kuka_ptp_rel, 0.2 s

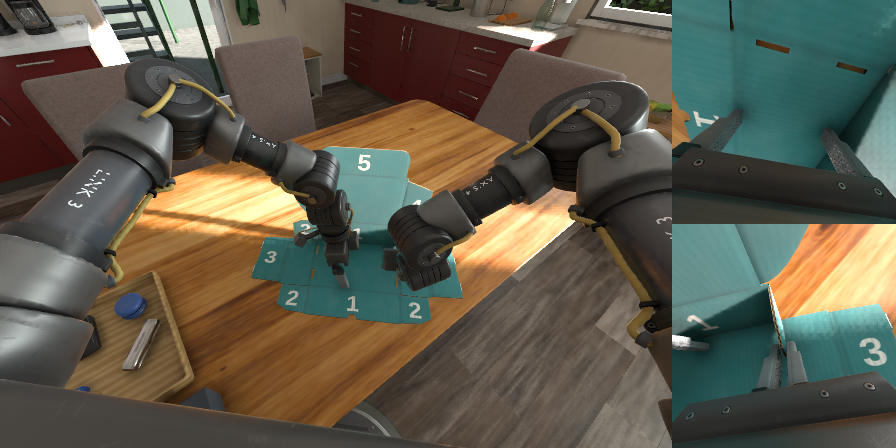R joints 99 4 -129 121 -68 -46 26, 511 -113 794, 62 2 -78, 3 -100 0, 9. L joints 100 6 -125 99 -43 4 93, 487 24 776, 0 -21 -98, 100 1 0, 110. Torso joints 650. Base. Camera 123 9 1344, 66 8 -75, 11 -99 0

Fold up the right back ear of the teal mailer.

R: PTP_REL {A1 3.32, A2 -0.82, A3 1.07, A4 5.07, A5 -3.65, A6 2.06, A7 6.34}
R: GRIP(39.9)
L: PTP_REL {A1 0.22, A2 0.24, A3 0.11, A4 0.72, A5 0.01, A6 -0.40, A7 0.17}
L: GRIP(110.0)
